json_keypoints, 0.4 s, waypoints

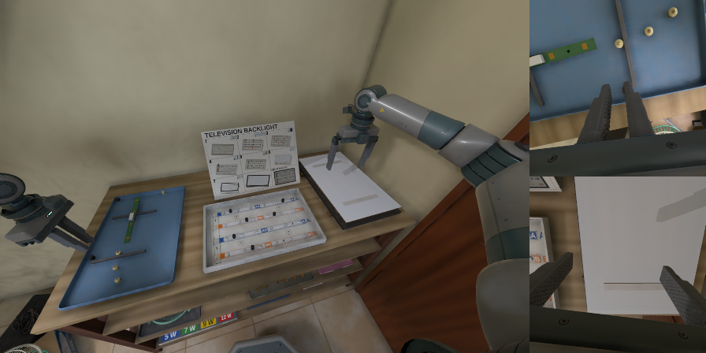R 660 -414 174, 0 0 -100, 0 -100 0, 128. L 498 517 77, 0 -12 -99, -100 -3 0, 19. Base. Camera 138 -11 610, 75 -10 -66, -14 -99 0
{"right": {"points": [660.1, -413.9, 294.0, 660.0, -339.9, 174.0, 659.9, -487.9, 174.0]}, "left": {"points": [497.5, 531.7, 195.6, 478.1, 516.2, 76.6, 517.1, 517.6, 76.5]}, "base": [0.0, 0.0, 0.000]}

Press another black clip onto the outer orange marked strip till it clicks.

{"right": {"points": [660.3, -414.0, 294.0, 660.1, -339.8, 174.1, 660.1, -487.8, 173.9]}, "left": {"points": [496.2, 569.7, 187.7, 471.6, 529.2, 75.8, 510.3, 524.7, 75.7]}}
